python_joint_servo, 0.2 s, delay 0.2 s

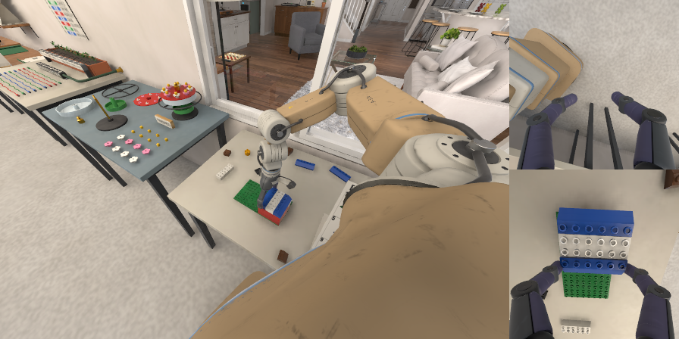R joints 89 52 -113 117 -69 -12 48, 311 -333 87, 1 -1 -100, -25 97 -1, 88, tips 0 -54 146, 0 51 146. L joints 99 59 -115 130 -73 -8 22, 277 342 133, 0 0 -100, 73 68 0, 51, tips 0 34 146, 0 -33 146. Torso joints 494. Base. Head -42 48. Camera 79 -52 642, 49 -45 -75, -67 -74 0
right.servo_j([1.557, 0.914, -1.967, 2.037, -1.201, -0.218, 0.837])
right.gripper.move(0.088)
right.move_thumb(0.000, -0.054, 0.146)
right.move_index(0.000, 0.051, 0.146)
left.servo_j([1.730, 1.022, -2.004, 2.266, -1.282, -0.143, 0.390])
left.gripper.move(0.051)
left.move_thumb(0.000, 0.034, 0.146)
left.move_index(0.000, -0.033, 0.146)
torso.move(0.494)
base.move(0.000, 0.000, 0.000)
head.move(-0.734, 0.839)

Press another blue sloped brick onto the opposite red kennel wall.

right.servo_j([1.566, 0.916, -1.961, 2.046, -1.213, -0.210, 0.846])
right.gripper.move(0.095)
right.move_thumb(0.000, -0.059, 0.146)
right.move_index(0.000, 0.056, 0.146)
left.servo_j([1.731, 1.023, -2.004, 2.267, -1.283, -0.143, 0.391])
left.gripper.move(0.052)
left.move_thumb(0.000, 0.034, 0.145)
